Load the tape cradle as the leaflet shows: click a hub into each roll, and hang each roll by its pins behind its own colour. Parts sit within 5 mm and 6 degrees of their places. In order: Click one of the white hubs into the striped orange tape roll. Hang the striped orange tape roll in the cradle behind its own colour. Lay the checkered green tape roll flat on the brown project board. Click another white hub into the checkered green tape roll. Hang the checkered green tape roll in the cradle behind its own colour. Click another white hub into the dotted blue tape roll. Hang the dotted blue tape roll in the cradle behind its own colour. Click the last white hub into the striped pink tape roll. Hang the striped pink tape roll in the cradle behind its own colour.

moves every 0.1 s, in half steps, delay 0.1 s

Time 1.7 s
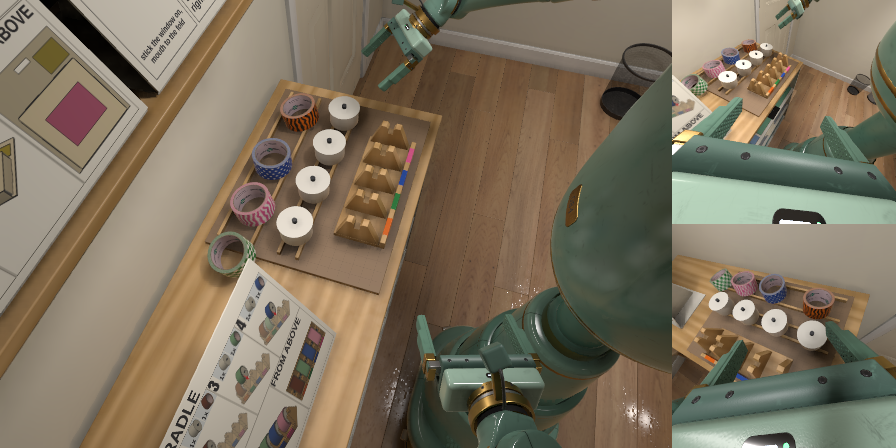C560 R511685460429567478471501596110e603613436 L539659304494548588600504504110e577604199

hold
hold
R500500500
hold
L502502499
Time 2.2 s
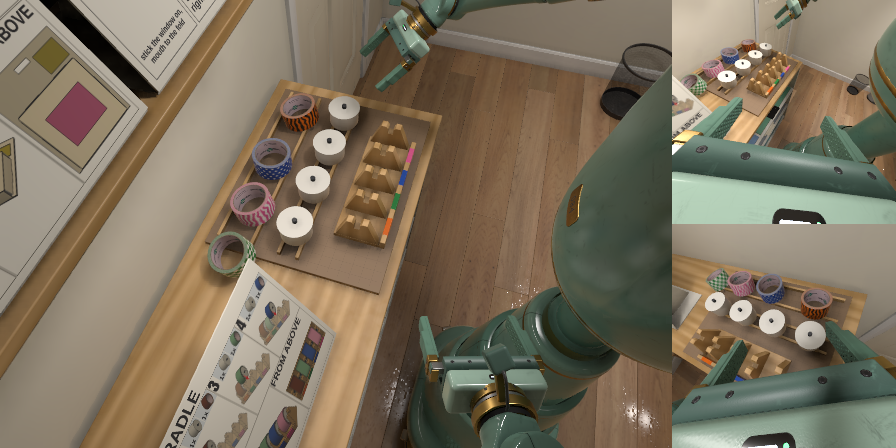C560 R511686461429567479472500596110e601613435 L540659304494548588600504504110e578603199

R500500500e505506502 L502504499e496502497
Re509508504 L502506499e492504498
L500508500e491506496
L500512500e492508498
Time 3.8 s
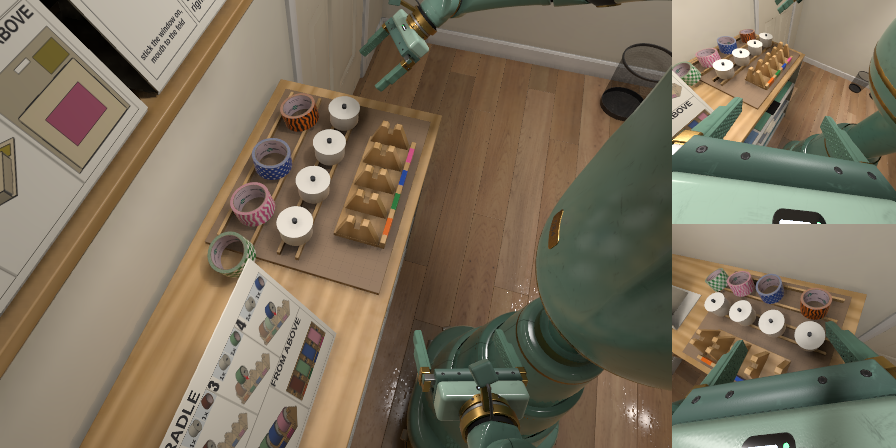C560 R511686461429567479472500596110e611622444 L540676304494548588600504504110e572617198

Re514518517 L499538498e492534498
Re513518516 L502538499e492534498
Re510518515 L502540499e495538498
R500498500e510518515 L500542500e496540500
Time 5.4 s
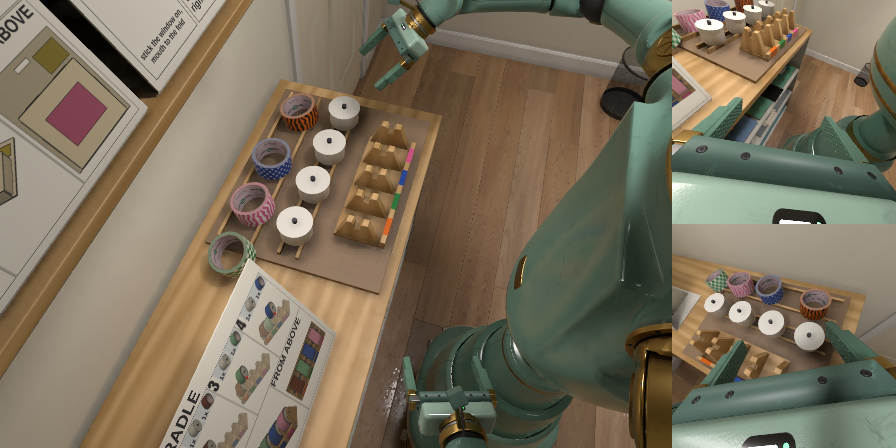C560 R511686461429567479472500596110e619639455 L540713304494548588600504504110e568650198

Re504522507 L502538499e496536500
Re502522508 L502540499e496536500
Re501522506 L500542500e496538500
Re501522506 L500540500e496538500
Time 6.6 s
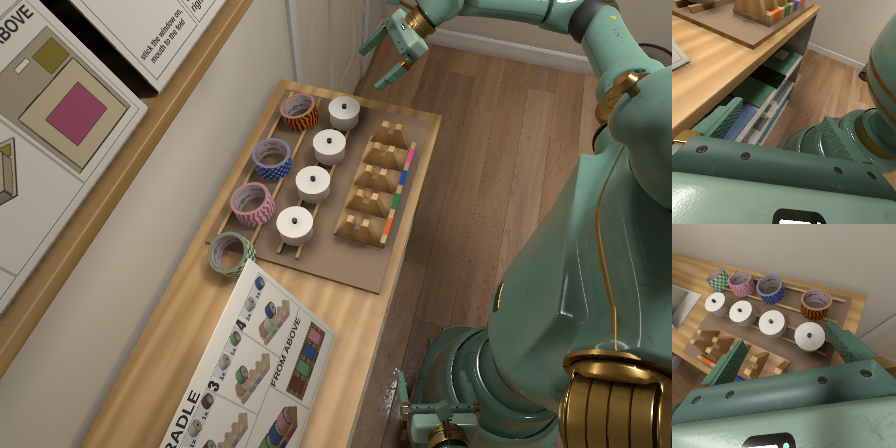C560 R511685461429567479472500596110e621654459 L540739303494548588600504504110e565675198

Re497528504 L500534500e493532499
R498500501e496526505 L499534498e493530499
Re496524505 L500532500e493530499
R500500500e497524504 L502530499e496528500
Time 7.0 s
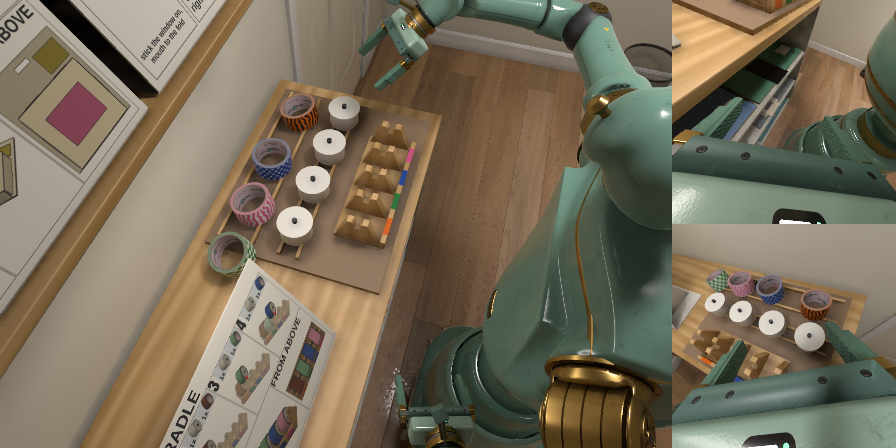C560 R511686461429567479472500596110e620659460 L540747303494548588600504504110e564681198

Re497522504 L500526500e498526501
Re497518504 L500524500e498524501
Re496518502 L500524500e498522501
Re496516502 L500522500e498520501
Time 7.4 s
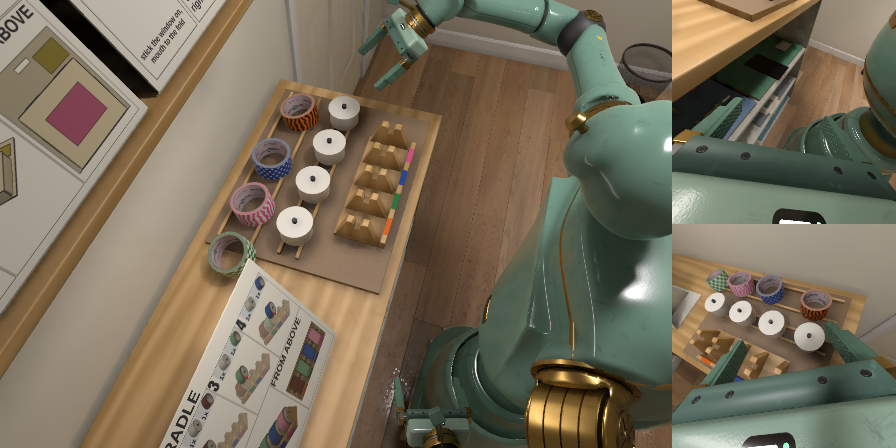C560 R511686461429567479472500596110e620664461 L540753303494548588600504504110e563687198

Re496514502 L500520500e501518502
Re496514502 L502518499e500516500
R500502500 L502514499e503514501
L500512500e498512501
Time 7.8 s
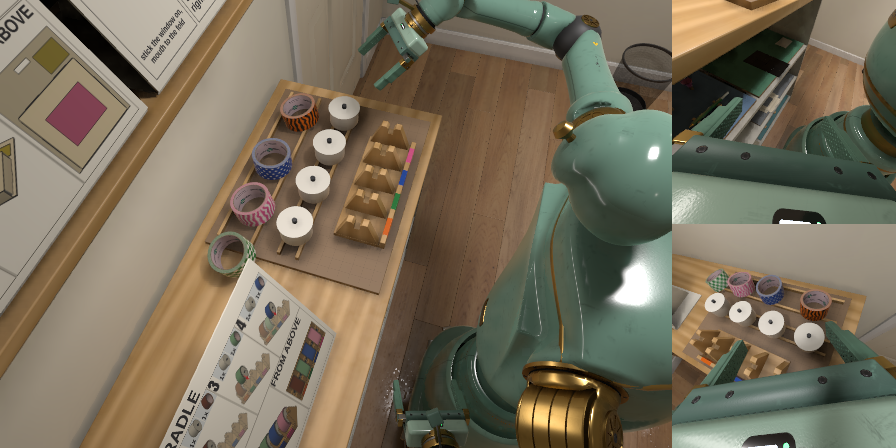C560 R511685461429567479472500596110e619667461 L540757303494548588600504504110e563691198

L500508500e498508501
L500508500e496506500
hold
hold
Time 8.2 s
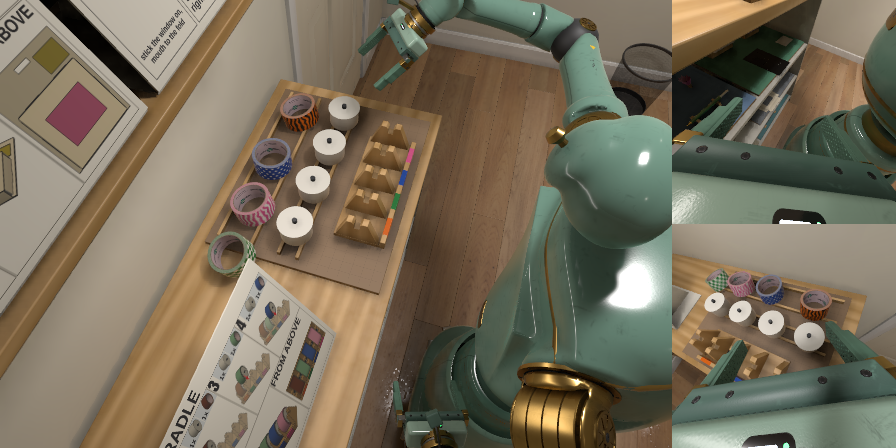C560 R511686461429567479472500596110e619669461 L540759303494548588600504504110e562693198

hold
E494493
E476471
E452442
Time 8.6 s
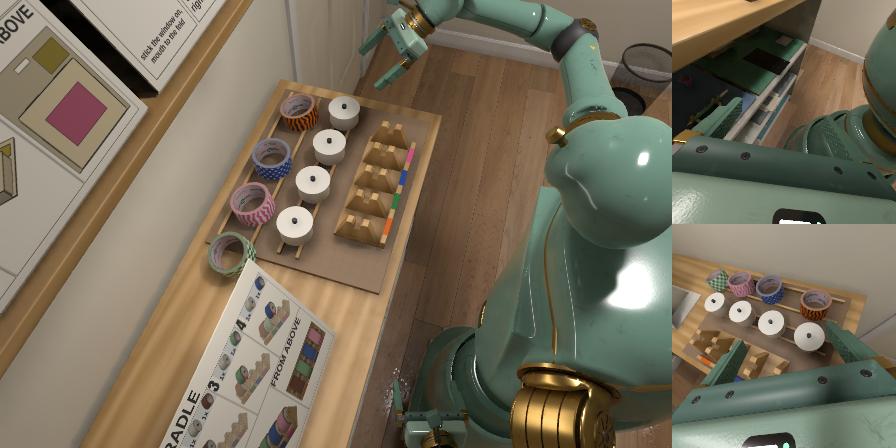C560 R511686461429567479472500596110e619669461 L540759303494548588600504504110e562693198

E434421
E433420
E451442
hold
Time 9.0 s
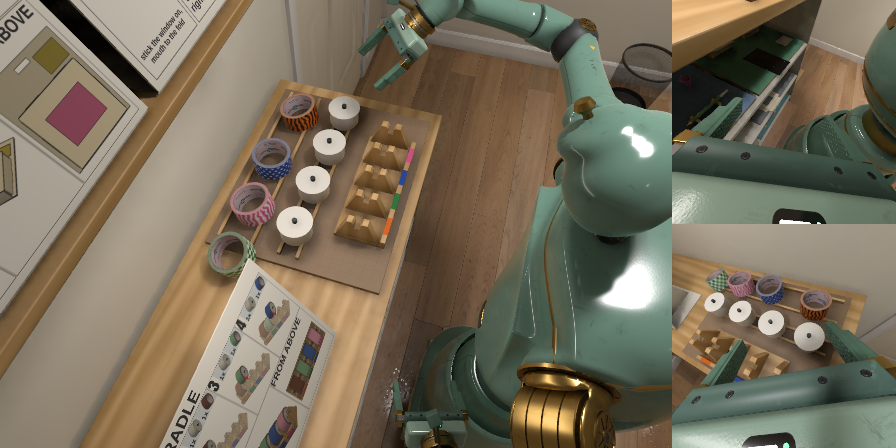C560 R511686461429567479472500596110e619669461 L540759303494548588600504504110e562693198

hold
hold
hold
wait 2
R487508502501504499500
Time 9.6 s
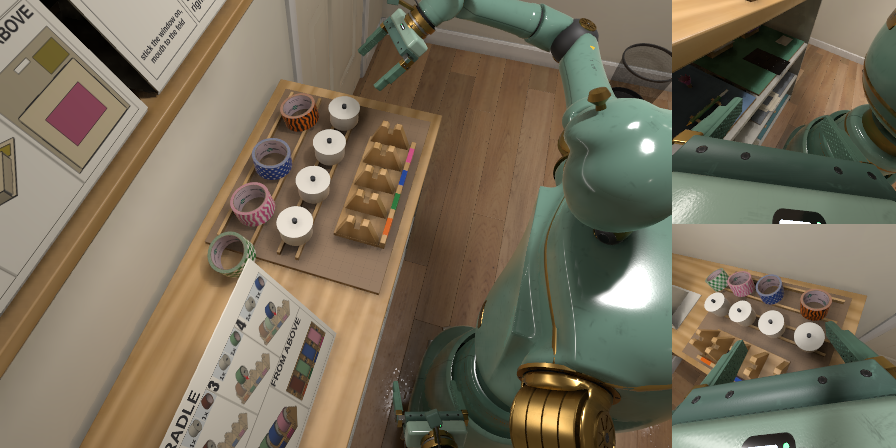C560 R511686461429567479472500596110e619669461 L540759303494548588600504504110e562693198

R472518507500508497500
R448532515500514494500
R429544522500520492500
R416554524499524489500
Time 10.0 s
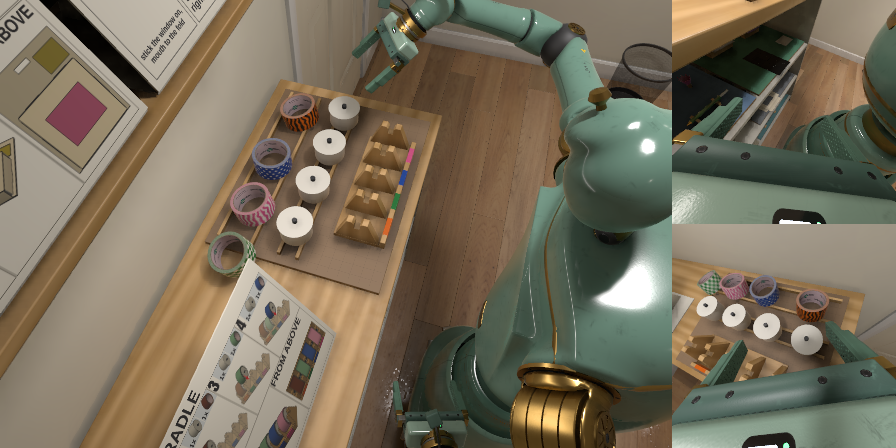C560 R505690463429568483477501597110e612673462 L540759303494548588600504504110e562693198

R410556524499526489500
R409556525499526489500
R412556525501526490500
R415554525501526490500
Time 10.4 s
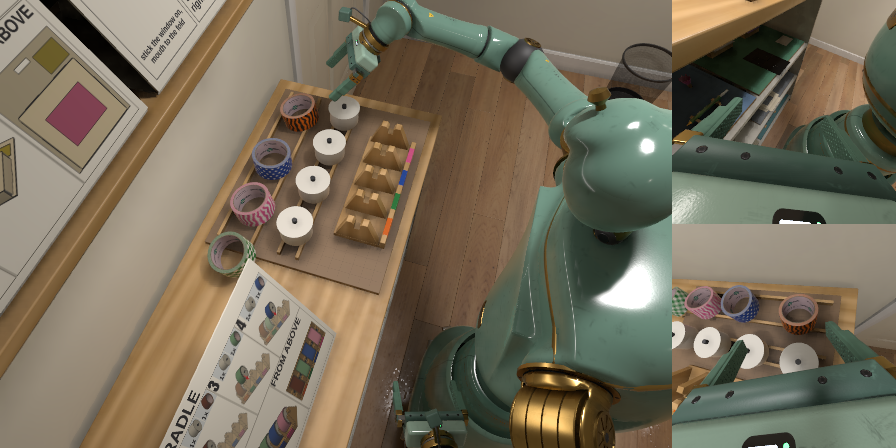C560 R486701468433574494495504600110e592680459 L540759303494548588600504504110e562693198

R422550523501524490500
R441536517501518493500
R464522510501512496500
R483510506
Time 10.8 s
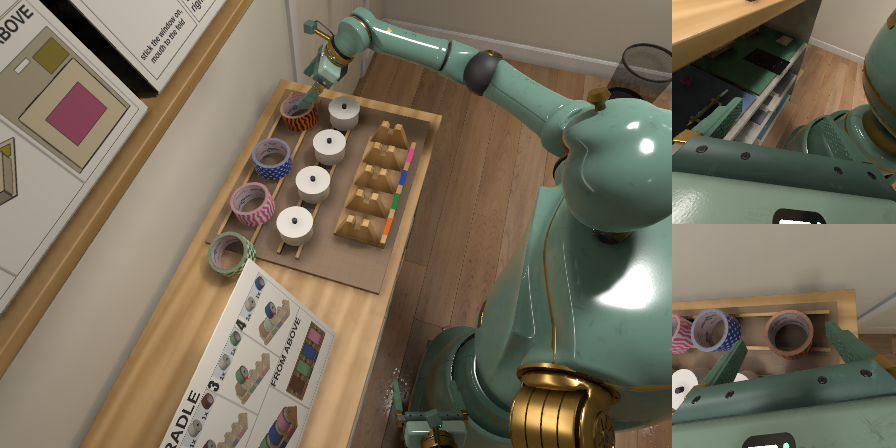C560 R470711473438579503511504599110e573681451 L540759303494548588600504504110e562693198

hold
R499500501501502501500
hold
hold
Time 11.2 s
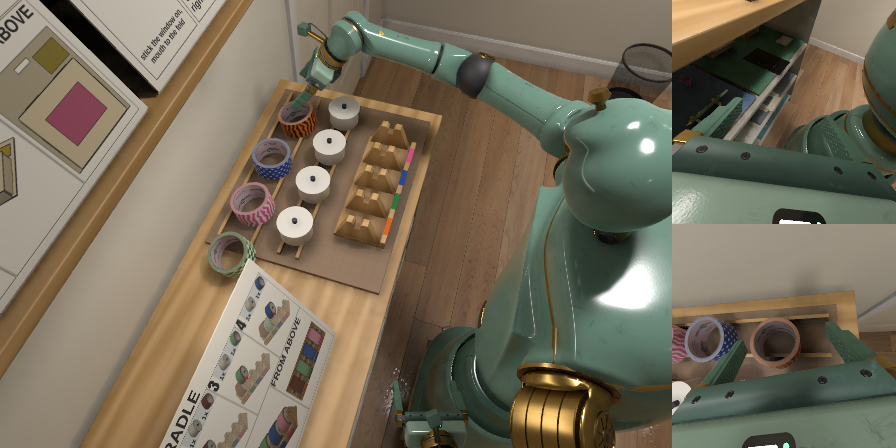C560 R468713474439579505514504599110e570681450 L540759303494548588600504504110e562693198

hold
R496506499
R489518498
R481534497501500501500
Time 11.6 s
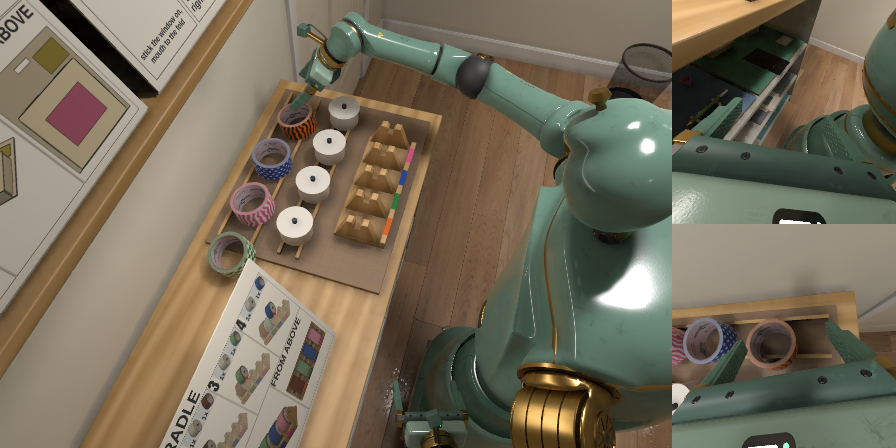C560 R467714473439579505514504599110e569682450 L540759303494548588600504504110e562693198

R479546497
R490550496501500501500
R503546497
R508536500
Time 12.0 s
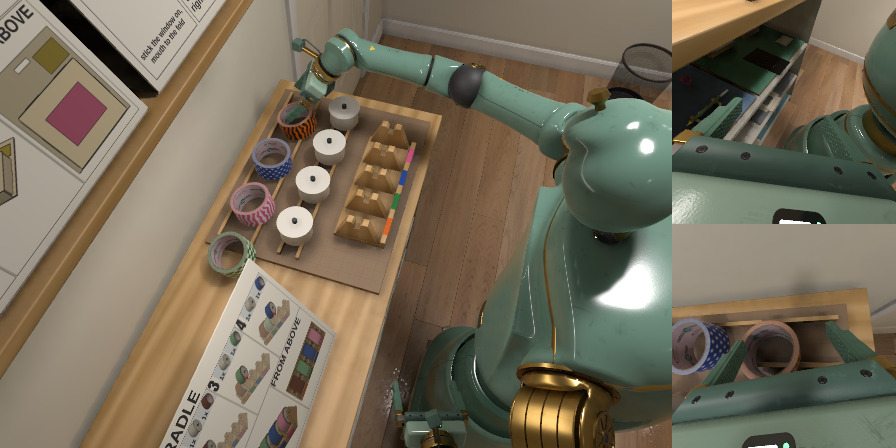C560 R464724473438578506514503599110e566685446 L540759303494548588600504504110e562693198

R507526498
R504514498
hold
hold
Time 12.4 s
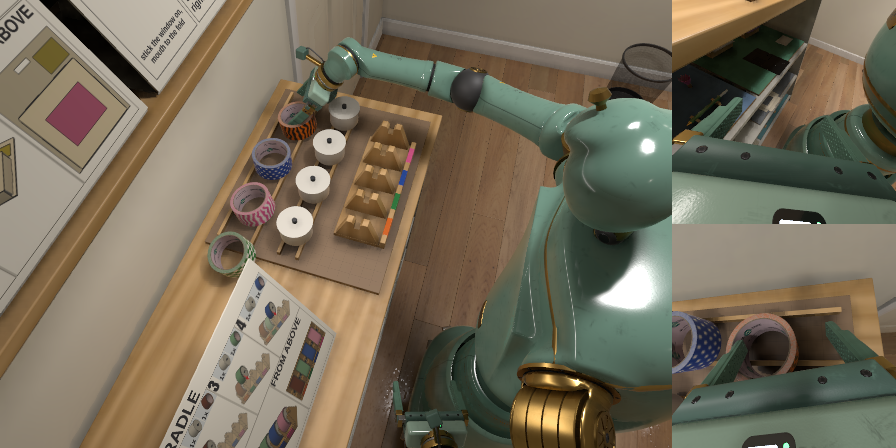C560 R465728473438578506514503599110e568688446 L540759303494548588600504504110e562693198

R499502499501500499460
R499502499501500499460
R500502500501500501460
R501502501501500501460
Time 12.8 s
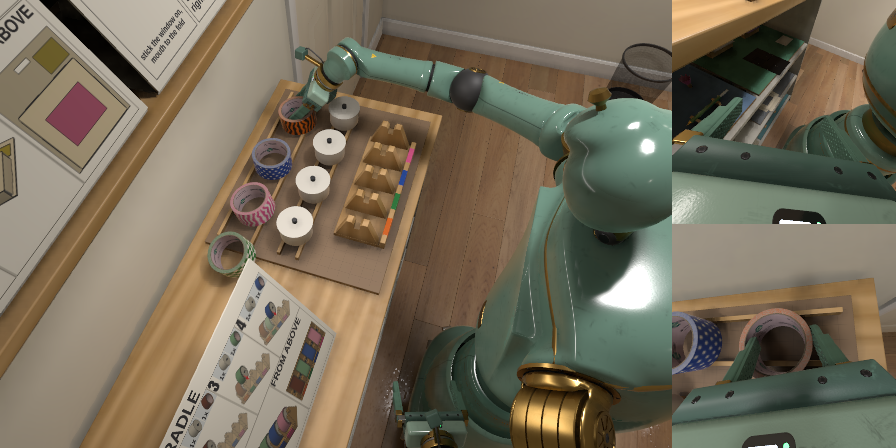C560 R464728472438578506514503599070e567688446 L540759303494548588600504504110e562693198

R501502501501500499460
R499496499500500500463
hold
hold
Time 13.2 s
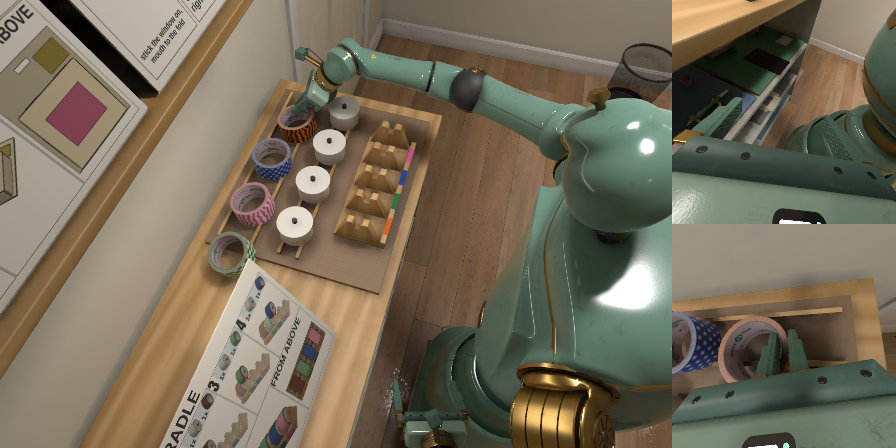C560 R464728473438578506514503599013e567688446 L540759303494548588600504504110e562693198

hold
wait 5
R501492501503500506500
R497484503506500511500
R486478512508500518500
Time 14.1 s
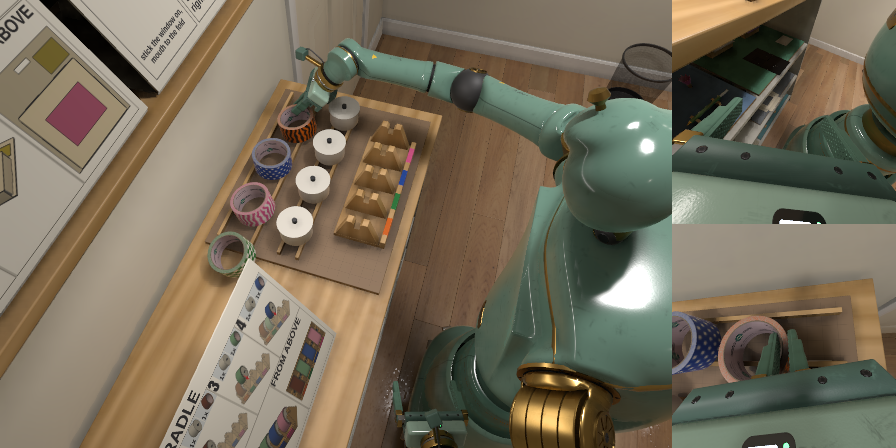C560 R465728473437577507514502599013e568688447 L540759303494548588600504504110e562693198

R477478519509500519500
R478494518508500515500
R488512510
R497514503
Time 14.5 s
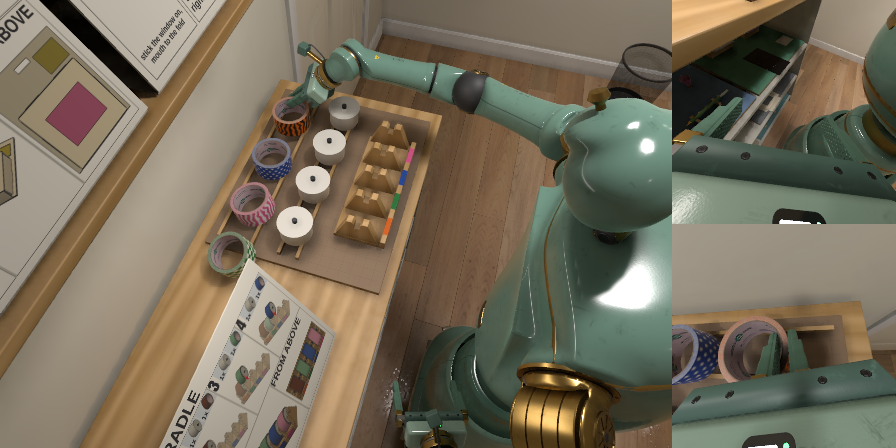C560 R461725476428569511514498599013e569690446 L540759303494548588600504504110e562693198

hold
hold
hold
R500500500499500501527
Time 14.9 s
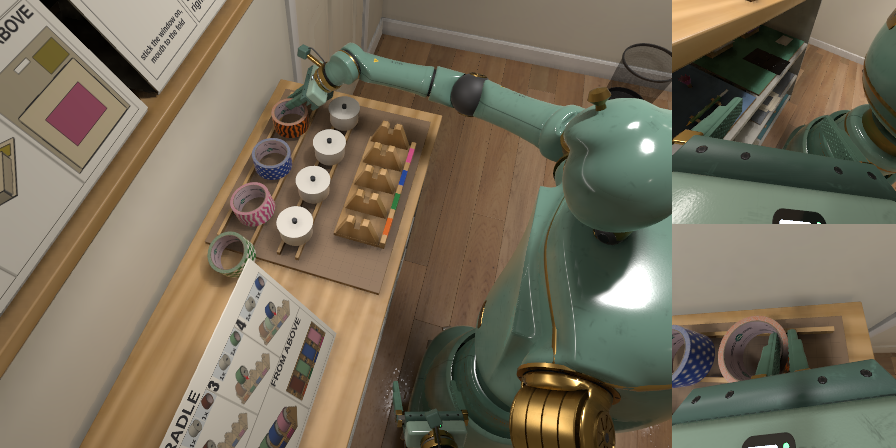C560 R460726476428568512514498599013e568691445 L540759303494548588600504504110e562693198

hold
hold
hold
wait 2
R500482500
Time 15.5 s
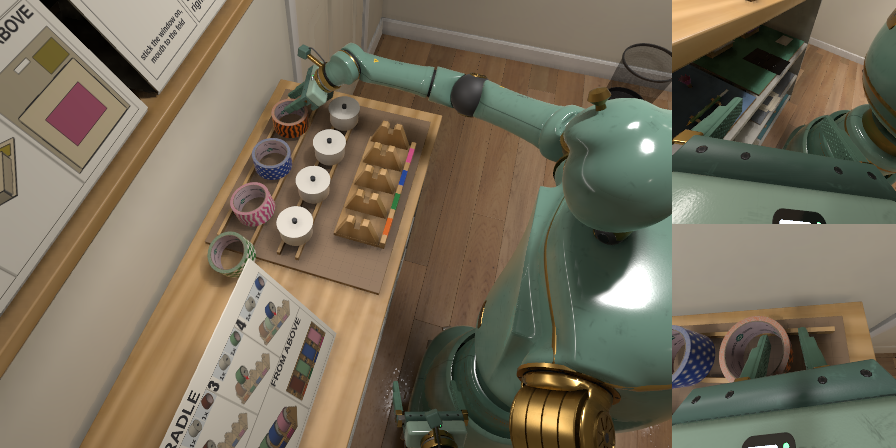C560 R460727476427568511514498599040e568691445 L540759303494548588600504504110e562693198

R501464499
R510438498
R524422495
R558436490501502501500
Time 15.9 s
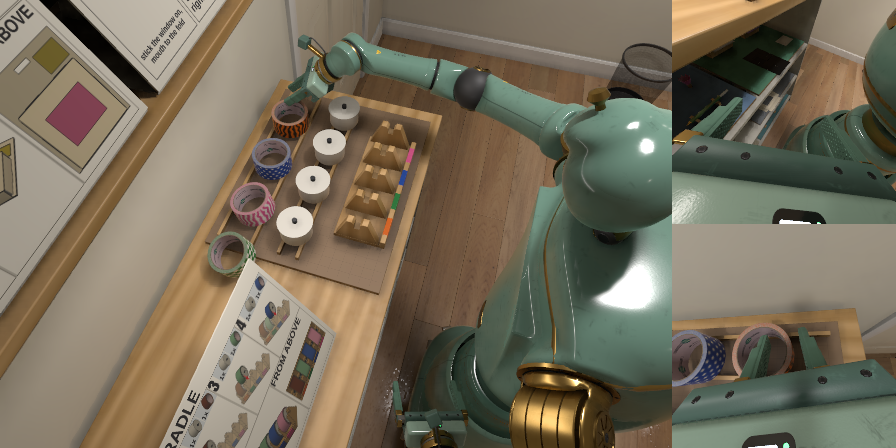C560 R461717476427568511514498599040e570688447 L540759303494548588600504504110e562693198

R590466485500502503500e598506544
R607486481497502503500
R608490480497504503500
R604492478
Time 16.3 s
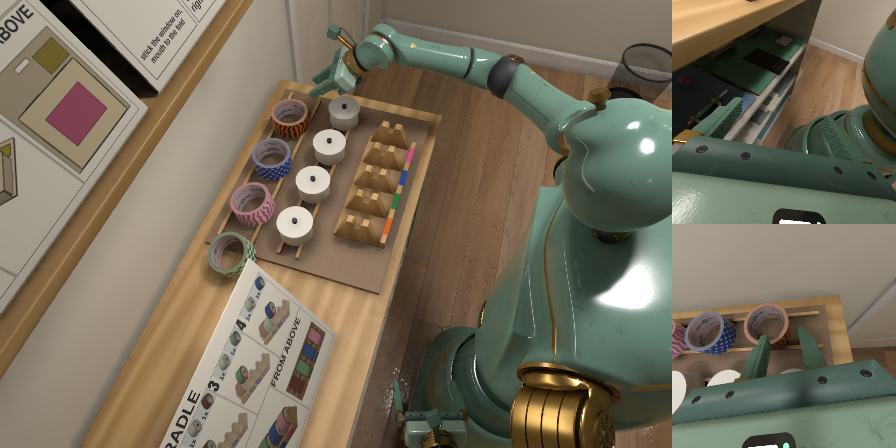C560 R480710473426566513516498599040e588687456 L540759304494548588600504504110e562693198

R595494482497502500500
R572498487
R546498491
R524500495500500500500
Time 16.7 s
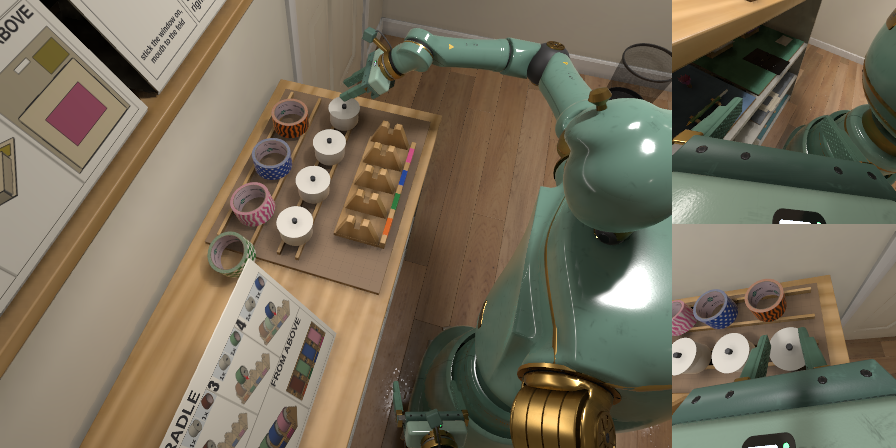C560 R498709469426566514518499598040e609682460 L540759303494548588600504504110e562693198

hold
hold
hold
hold
R493512502500500500497
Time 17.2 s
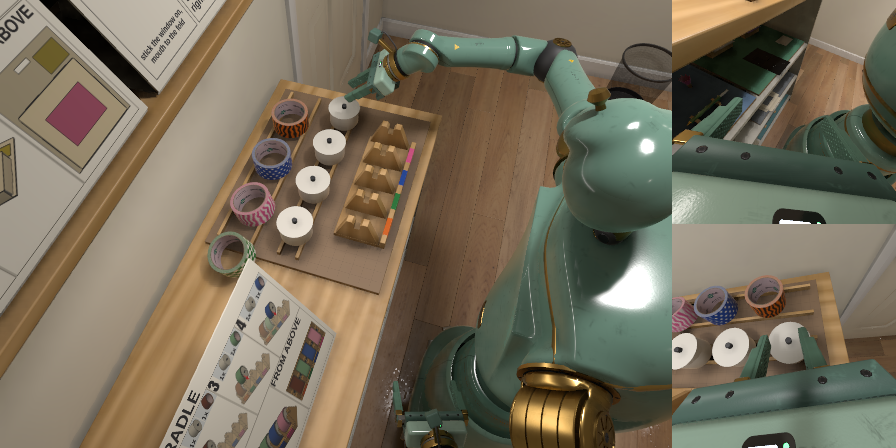C560 R500709468426565514518499598040e612680460 L540759304494548588600504504110e562693198

R485528505499500499494
R479544505
R480552504
R489546501
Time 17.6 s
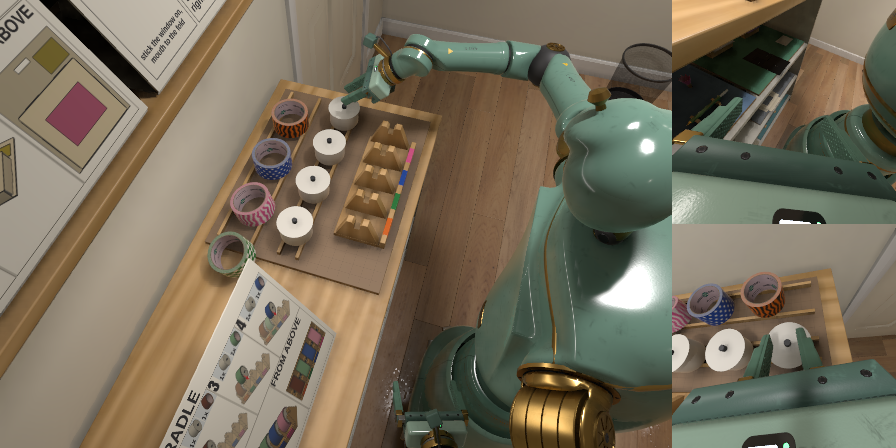C560 R497715469426566514518500598034e609684459 L540759303494548588600504504110e562693198

R497530500500502503500
R500514500
R503504500500500500500
hold
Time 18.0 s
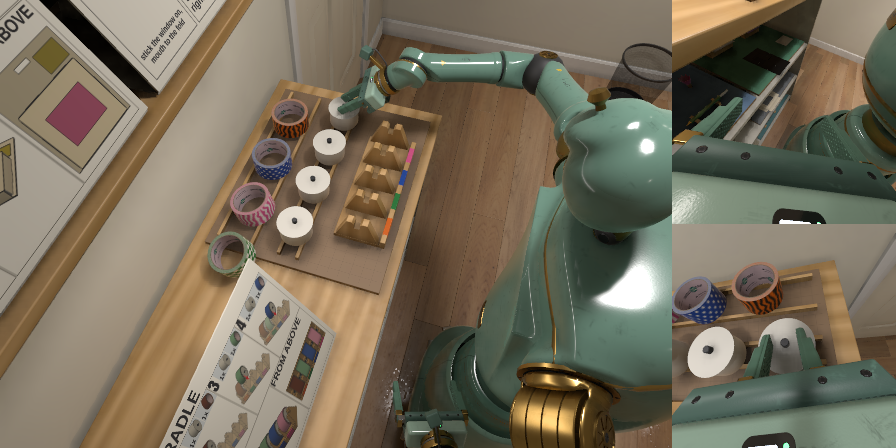C560 R495722470425565514519500598034e608687458 L540759303494548588600504504110e562693198

R500502500
R500502500500500500466
hold
hold
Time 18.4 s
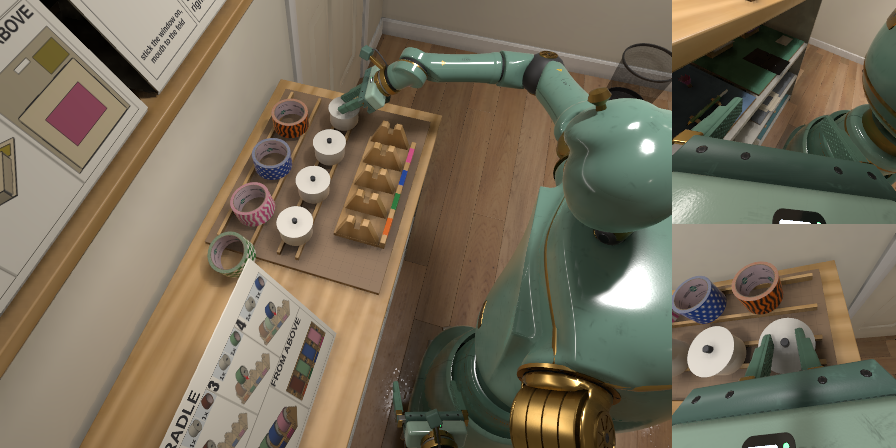C560 R495722470425565514518500598016e608687458 L540759303494548588600504504110e562693198

hold
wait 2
R500488500
R500468500
R500432500
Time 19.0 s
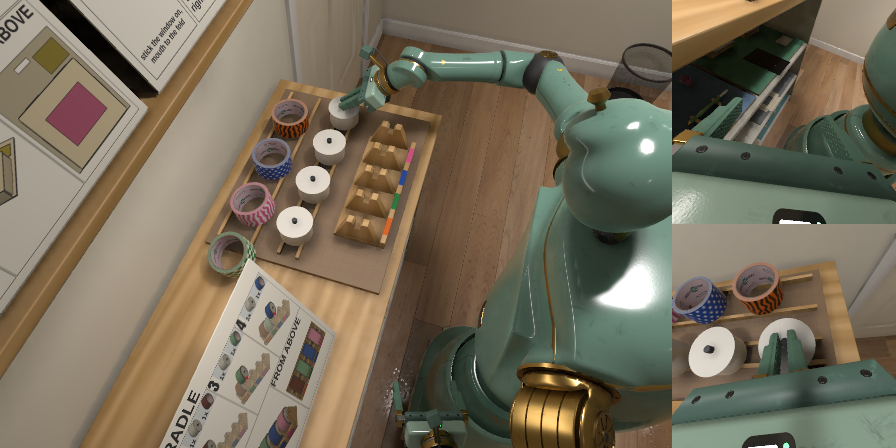C560 R495720470426565514518500598011e608687458 L540759304494548588600504504110e562693198

R494412497500498500500
R465426485500492500500
R436452472500486500500
R436476472500488500500
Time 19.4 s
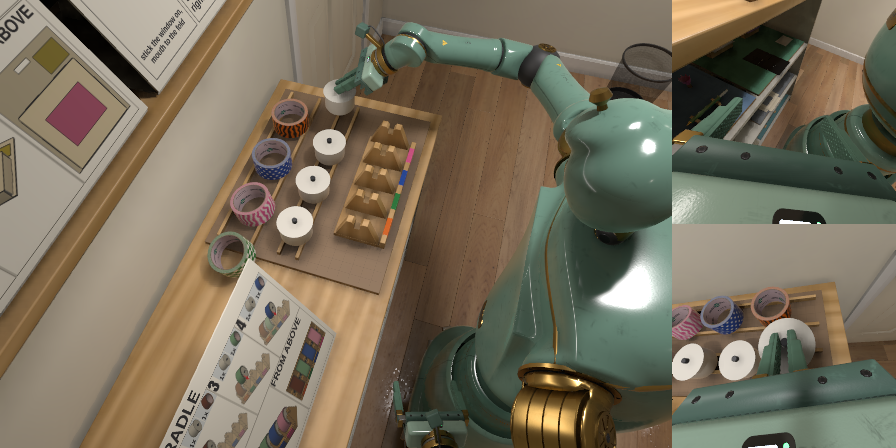C560 R490705468425566511515500599011e604683459 L540759303494548588600505504110e562693198

R458488481500492500500
R483496489
hold
R500500500
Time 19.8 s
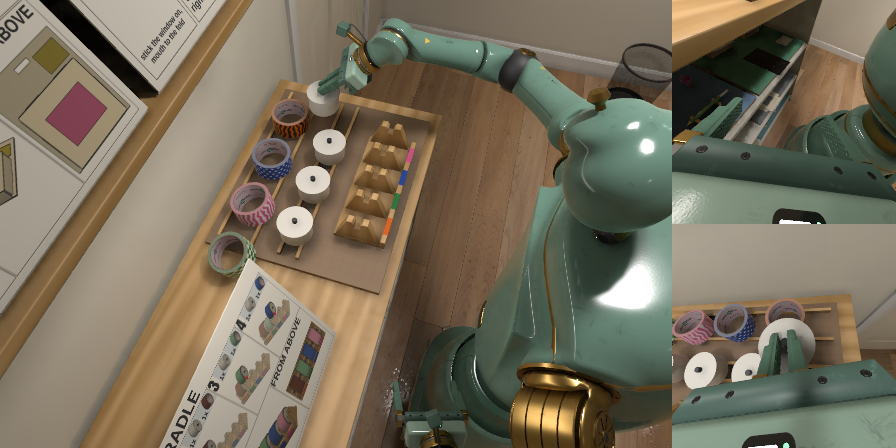C560 R483703464425566507510500600011e594685458 L540759303494548588600504504110e562693198

hold
R500498500
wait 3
R479500500
R455500502
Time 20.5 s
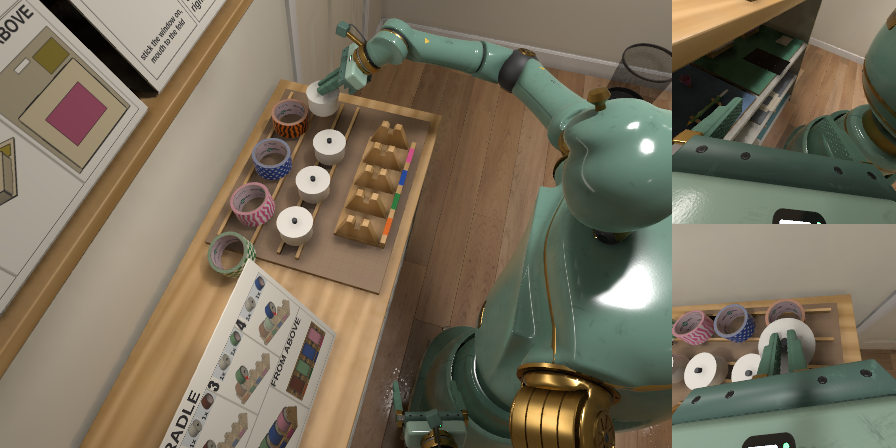C560 R482703464425566507510500600011e594685458 L540759303494548588600504504110e562693198

R432500506
R422500508
R422504505
R432510503
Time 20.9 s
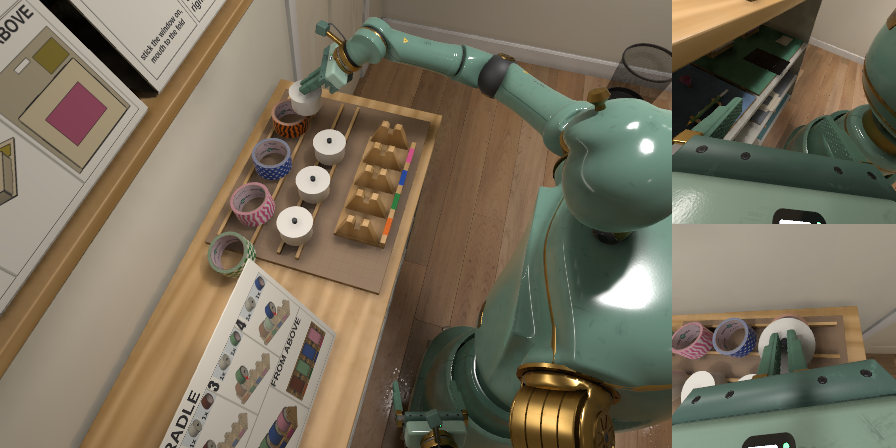C560 R469703466425566507509500600011e580686454 L540759303494548588600504504110e562693198

R458520502
R485528502
R499532501
R501532501
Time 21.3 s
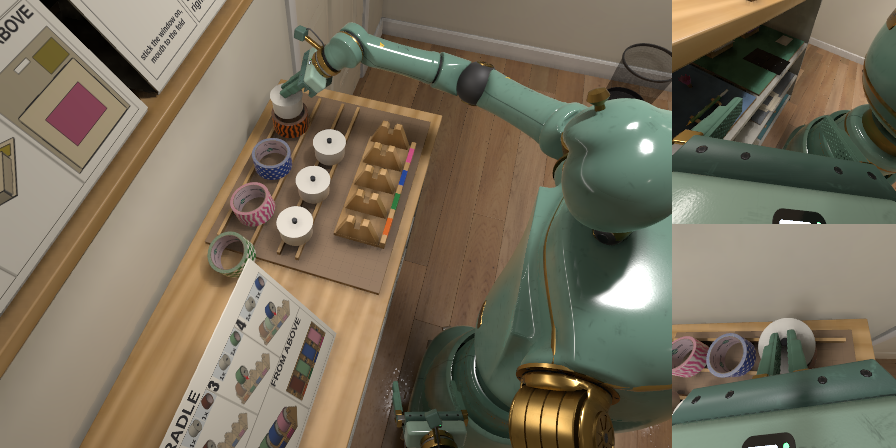C560 R460707466425566507510500600011e571686449 L540759303494548588600504504110e562693198

R501540499
R501548499
R500544500
R503536500
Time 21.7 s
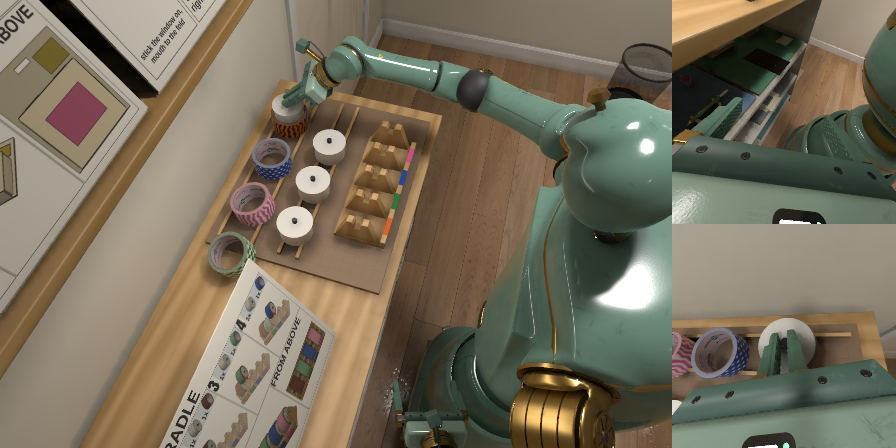C560 R460716466425566507510500600011e571690448 L540759303494548588600504504110e562693198

R503526500
R503520500
R500514500
hold
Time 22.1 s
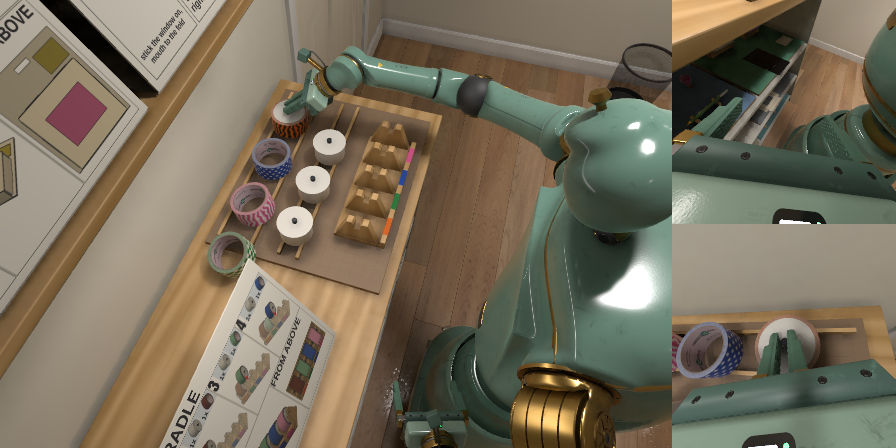C560 R460721466424565508510500600011e572693447 L540759303494548588600504504110e562693198

R500506500
R500498500
R500492500
R500484500
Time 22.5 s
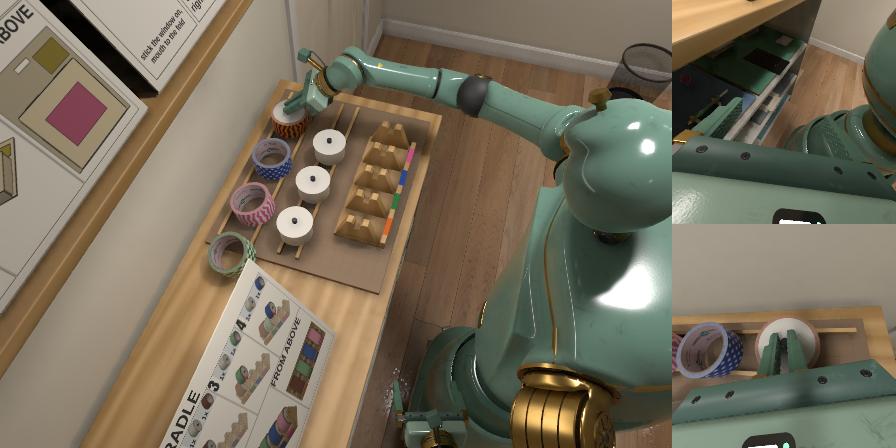C560 R460721466425565507510500600011e572693447 L540759303494548588600504504110e562693198

R501484499
hold
hold
R500498500
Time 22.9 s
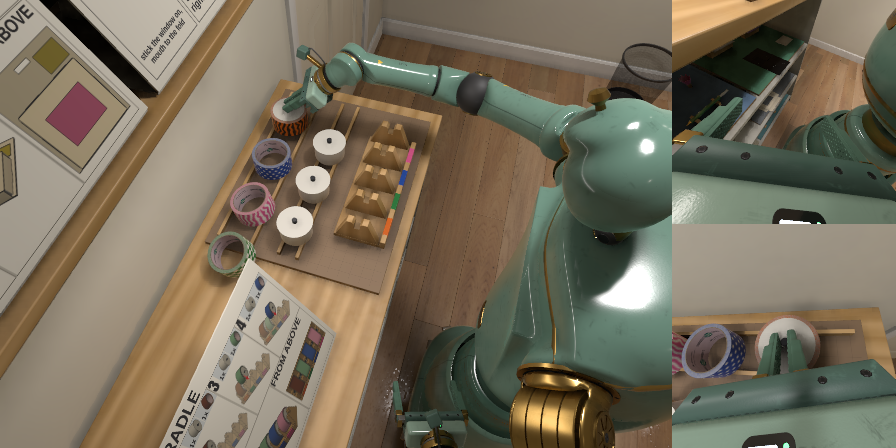C560 R460719466425566507510500600011e571692447 L540759303494548588600504504110e562693198

hold
hold
R503504500
R503508500
R500508500
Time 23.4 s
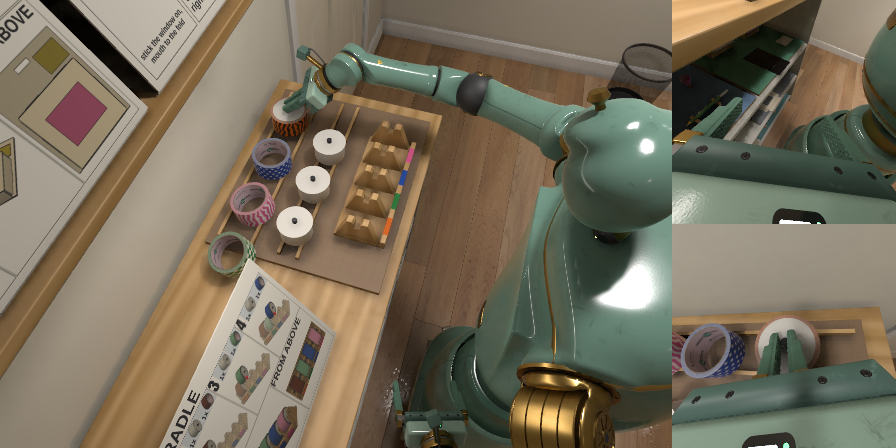C560 R460720466425566507510500600011e571692447 L540759303494548588600504504110e562693198

R500502500499500501540
R500498500500500500540
R503498500500500500540
R501500499500500500540
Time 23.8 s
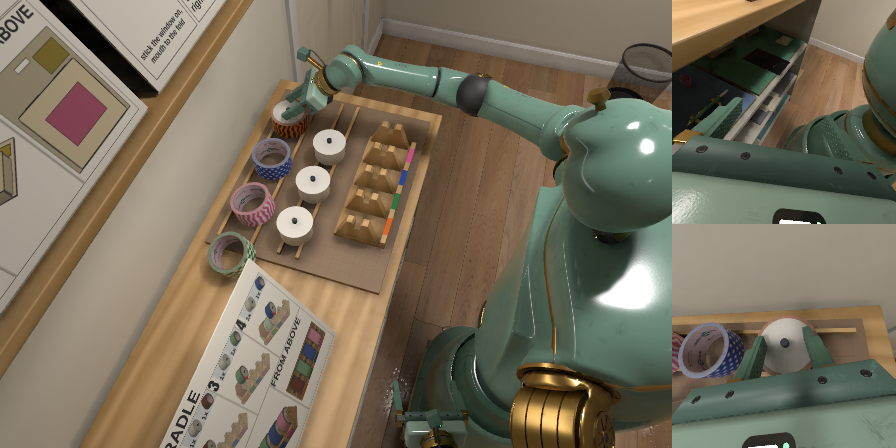C560 R460721466425566507510500600051e571692447 L540759303494548588600504504110e562693198

R500500500500500500540
R500498500500500500519
hold
hold
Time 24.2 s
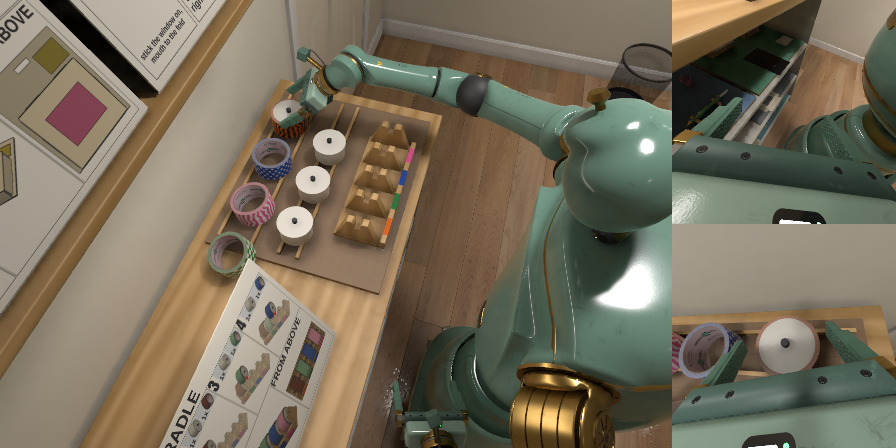C560 R460721466425566507510500600110e571692447 L540759303494548588600504504110e562693198

hold
R500500500
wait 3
R500514500500500503500
R500528500500500506500
R499534499500500506500
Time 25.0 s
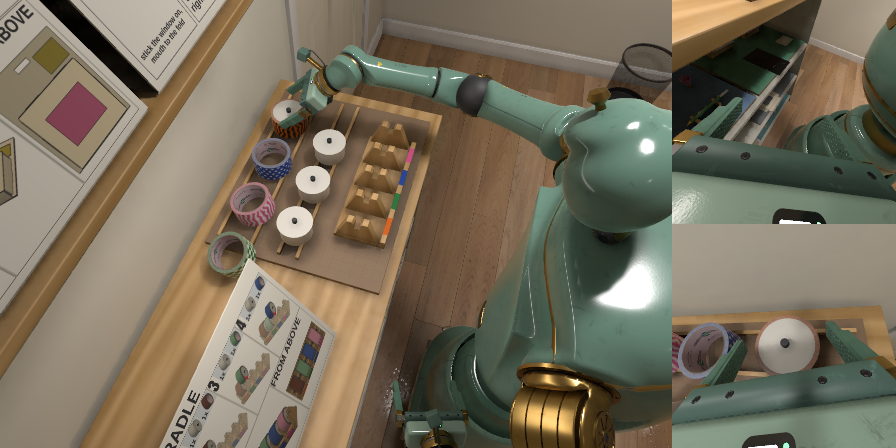C560 R459722466424565507510500600110e572693447 L540759303494548588600504504110e562693198

R499532499500500506500
R501520499
hold
R500498500
